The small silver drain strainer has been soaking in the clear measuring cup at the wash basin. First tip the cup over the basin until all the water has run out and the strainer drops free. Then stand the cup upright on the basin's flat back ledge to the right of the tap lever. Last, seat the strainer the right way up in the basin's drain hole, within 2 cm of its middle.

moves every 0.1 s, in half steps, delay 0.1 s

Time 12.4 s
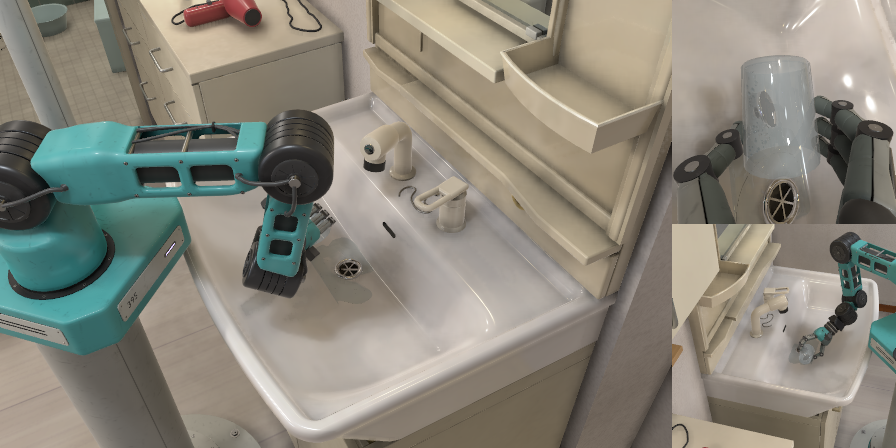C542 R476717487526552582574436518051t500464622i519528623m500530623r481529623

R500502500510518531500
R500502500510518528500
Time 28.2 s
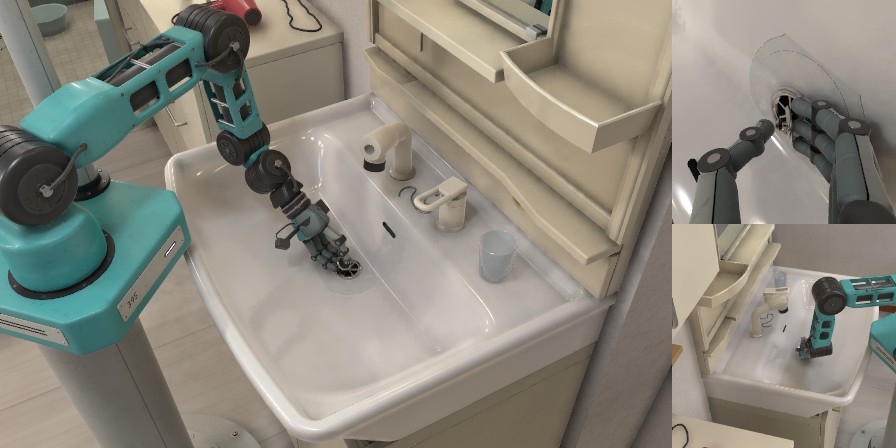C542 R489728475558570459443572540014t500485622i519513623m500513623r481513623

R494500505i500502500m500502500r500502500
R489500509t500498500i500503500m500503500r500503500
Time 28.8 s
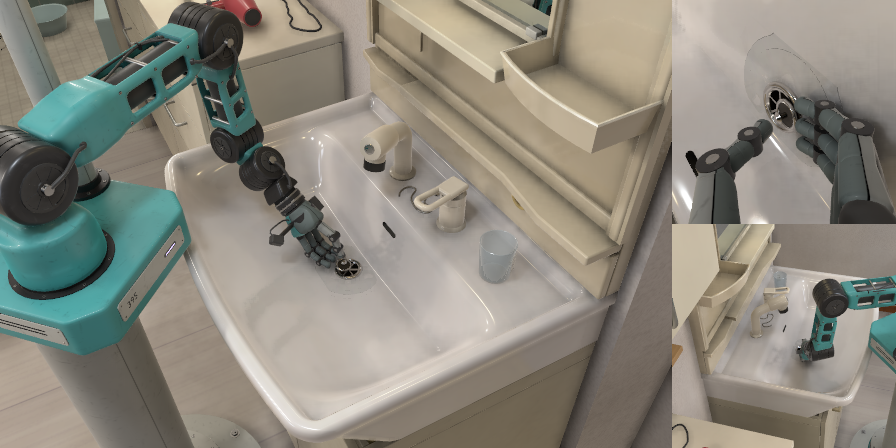C542 R485727477559570459443572540019t500482622i519516623m500516623r481517623

R476458518t500499500i500501500m500501500r500501500
R475436520t500496500i500504500m500504500r500504500
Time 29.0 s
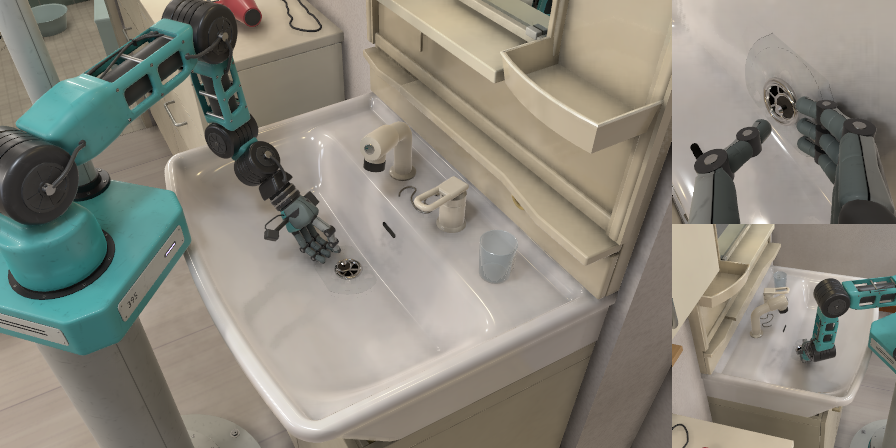C542 R483724479559570459443572540022t500481622i519518623m500518623r481518623

R477424519t500499500i500501500m500501500r500501500
R480430517t500496500i500504500m500504500r500504500
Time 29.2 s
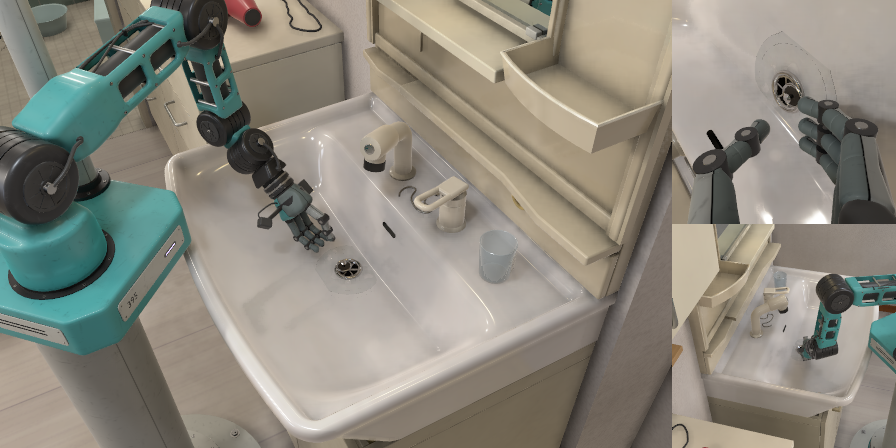C542 R480717481559570459443572540024t500480622i519519623m500519623r481519623

R488450510t500493500i500506500m500506500r500506500
R494474505t500491500i500509500m500509500r500509500
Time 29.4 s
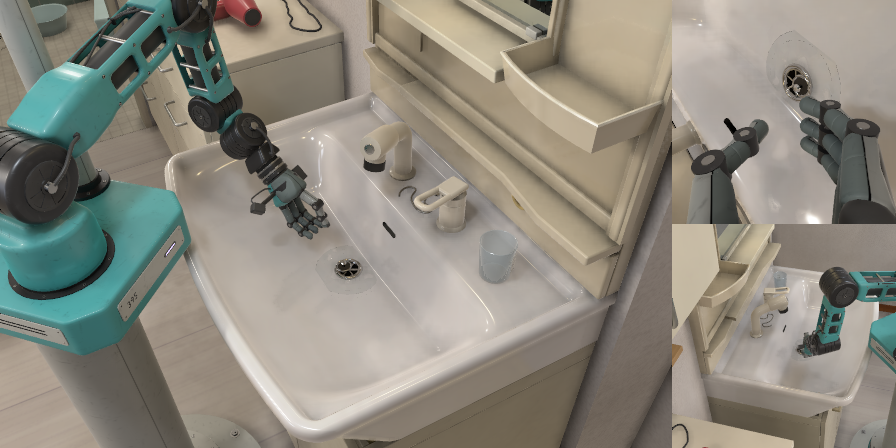C542 R478710483559570459443572540027t500479622i519520624m500521623r481521623

hold
hold
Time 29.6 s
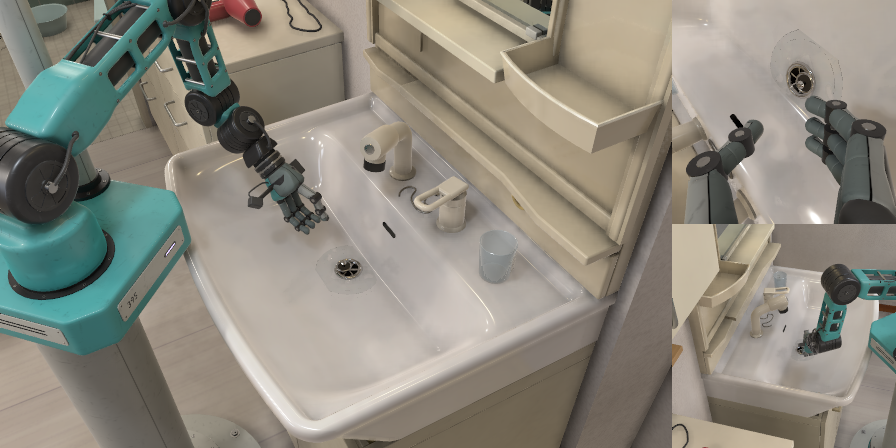C542 R478708483559570459443572540037t500474622i519526624m500526623r481526623

hold
R500500500
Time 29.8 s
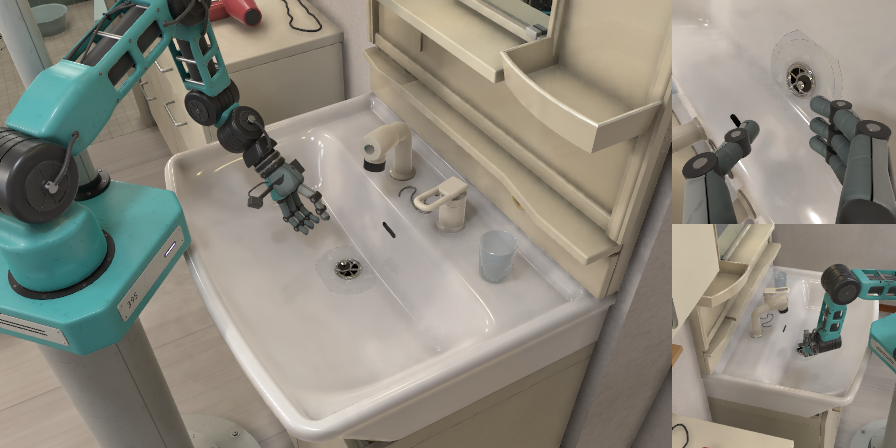C542 R478708483559570459443572540042t500471622i519528624m500528623r481528623

hold
hold
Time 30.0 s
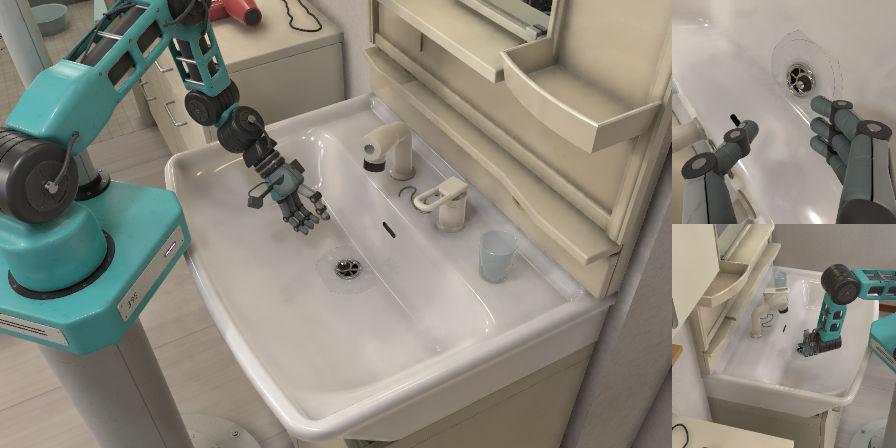C542 R478708483559570459443572540043t500471622i519528624m500529623r481529623

hold
hold
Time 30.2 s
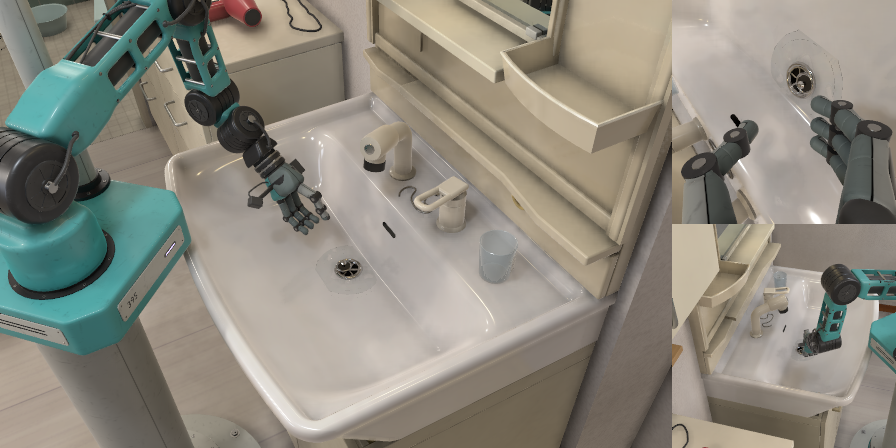C542 R478708483559570459443572540043t500471622i519528624m500529623r481529623

hold
hold
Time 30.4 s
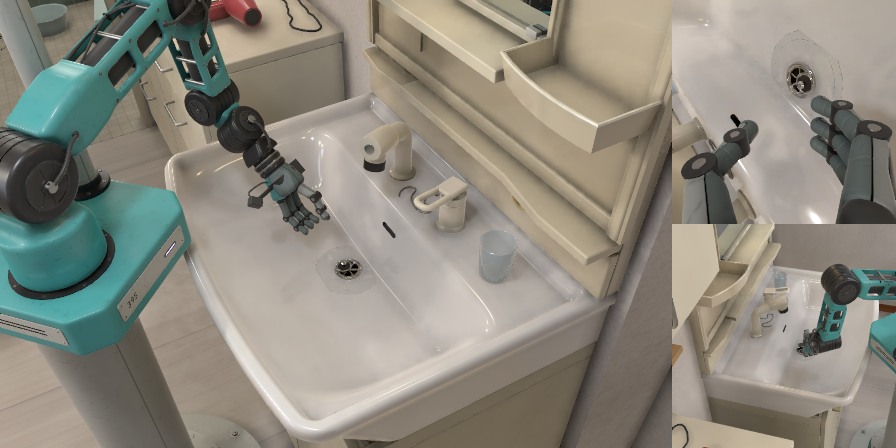C542 R478708483559570459443572540043t500471622i519528624m500529623r481529623

hold
hold
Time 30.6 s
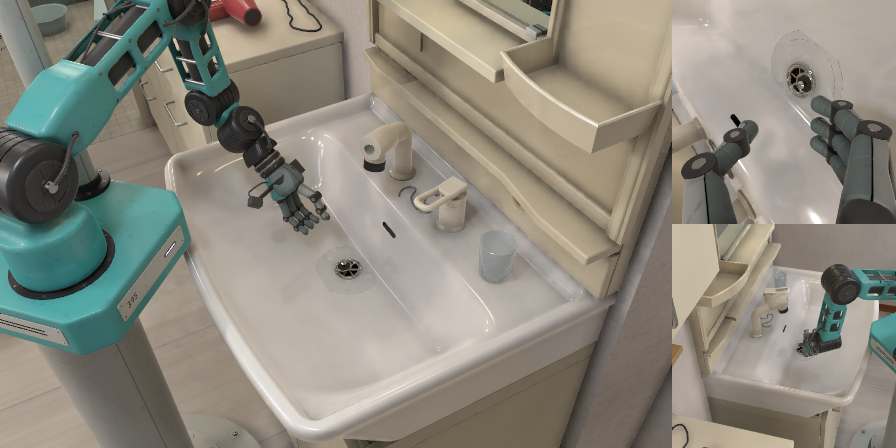C542 R478708483559570459443572540043t500471622i519528624m500529623r481529623

hold
hold
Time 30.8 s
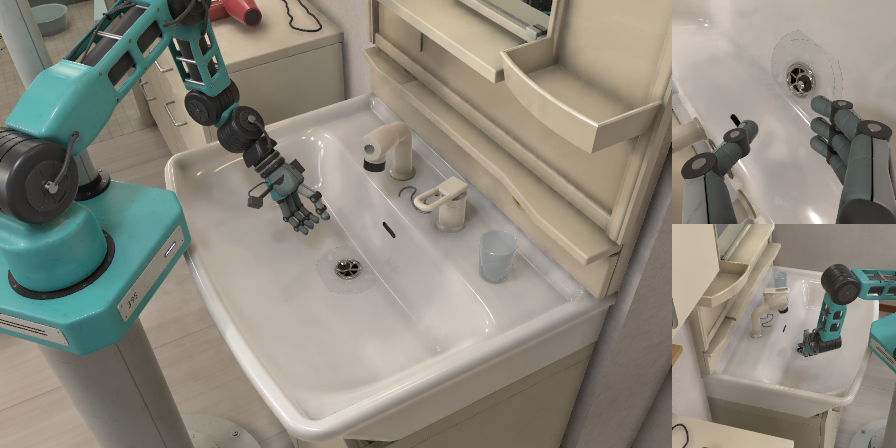C542 R478708483559570459443572540043t500471622i519528624m500529623r481529623

hold
hold
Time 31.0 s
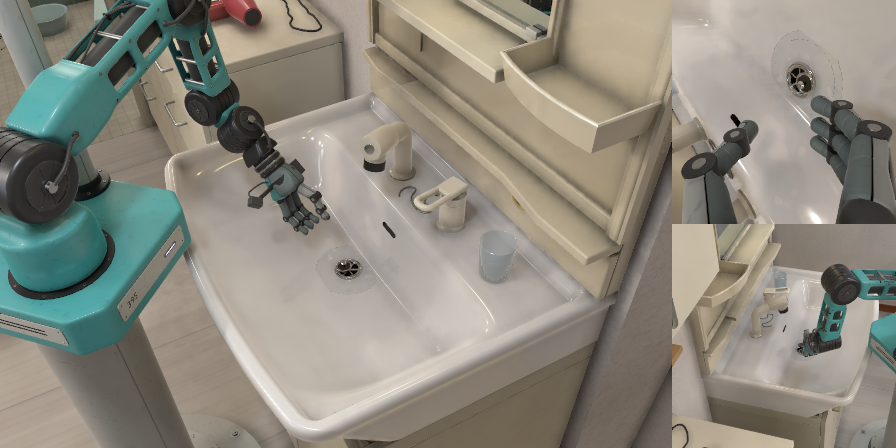C542 R478708483559570459443572540043t500471622i519528624m500529623r481529623

done
